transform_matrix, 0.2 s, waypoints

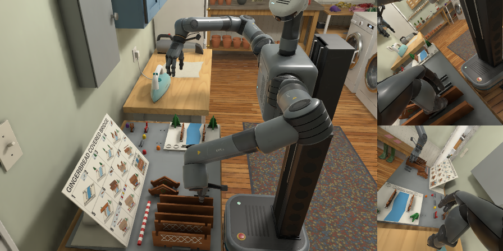R 533 -246 1078, 0 0 -100, 41 91 0, 72, tips 17 2 123, 28 91 125, 6 91 125, -13 40 67. L 368 371 855, -1 0 -100, 0 100 0, 18, tips 16 -30 123, 25 -64 124, 6 -64 124, -13 -40 67. Base. Camera 347 1065 1638, 8 -82 -56, -100 -9 -1
right matrix: -0.910 0.414 0.000 0.533 0.414 0.910 0.003 -0.246 0.001 0.003 -1.000 1.078; gripper: 0.072; thumb: 0.017 0.002 0.123; index: 0.028 0.091 0.125; middle: 0.006 0.091 0.125; ring: -0.013 0.040 0.067
left matrix: -1.000 0.003 -0.006 0.368 0.003 1.000 -0.002 0.371 0.006 -0.002 -1.000 0.855; gripper: 0.018; thumb: 0.016 -0.030 0.123; index: 0.025 -0.064 0.124; middle: 0.006 -0.064 0.124; ring: -0.013 -0.040 0.067
base: 0.000 0.000 0.000

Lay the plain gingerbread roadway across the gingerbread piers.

right matrix: -0.910 0.414 -0.001 0.534 0.414 0.910 0.003 -0.246 0.002 0.002 -1.000 1.078; gripper: 0.073; thumb: 0.017 0.003 0.124; ring: -0.013 0.040 0.068
left matrix: -1.000 0.002 -0.006 0.368 0.002 1.000 -0.001 0.372 0.006 -0.001 -1.000 0.841; gripper: 0.014; thumb: 0.016 -0.033 0.123; index: 0.025 -0.062 0.124; middle: 0.006 -0.062 0.124
